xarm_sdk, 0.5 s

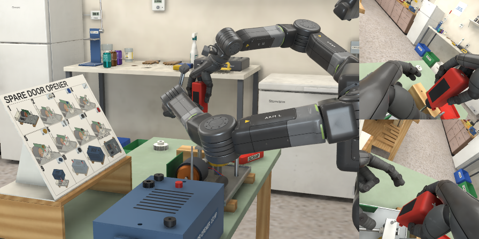R 549 -231 302, -1 3 -100, 94 -33 -2, 36, tips 15 21 124, 24 71 125, 6 71 125, -10 42 56, -22 42 51. L 571 -164 288, -31 -87 -38, -94 34 0, 84, tips 15 3 125, 24 -96 125, 6 -96 126, -10 -40 66, -22 -39 59. Base. Camera 12 1463 630, 33 -92 -22, -94 -34 0
right.set_servo_cartesian([549.2, -231.5, 302.2, -178.9, -1.5, 70.7])
right.set_gripper_position(316)
right.move_thumb(15.4, 20.5, 124.2)
right.move_index(23.7, 71.4, 125.0)
right.move_middle(6.2, 71.1, 125.1)
right.move_ring(-9.8, 42.1, 56.0)
right.move_little(-21.8, 41.5, 50.8)
left.set_servo_cartesian([570.6, -164.0, 288.0, -179.6, -67.7, -110.2])
left.set_gripper_position(741)
left.move_thumb(14.9, 2.8, 124.5)
left.move_index(23.6, -95.6, 125.2)
left.move_middle(6.0, -96.1, 125.5)
left.move_ring(-10.1, -40.4, 65.8)
left.move_little(-21.5, -39.3, 59.1)
base.move(0.0, 0.0, 0.0)

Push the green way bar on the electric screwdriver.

right.set_servo_cartesian([548.7, -232.6, 294.4, -178.5, -1.2, 70.7])
right.set_gripper_position(188)
right.move_thumb(18.9, 54.6, 113.0)
right.move_index(21.8, 54.0, 120.1)
right.move_middle(5.4, 54.5, 119.0)
right.move_ring(-9.9, 41.9, 56.5)
right.move_little(-21.5, 41.6, 50.7)
left.set_servo_cartesian([571.2, -164.3, 287.8, -179.8, -67.6, -110.0])
left.set_gripper_position(738)
left.move_thumb(15.0, 2.8, 124.5)
left.move_index(23.6, -95.8, 125.1)
left.move_middle(6.0, -96.3, 125.5)
left.move_ring(-10.2, -40.3, 65.7)
left.move_little(-21.3, -39.4, 59.1)
base.move(0.1, -0.1, 0.0)
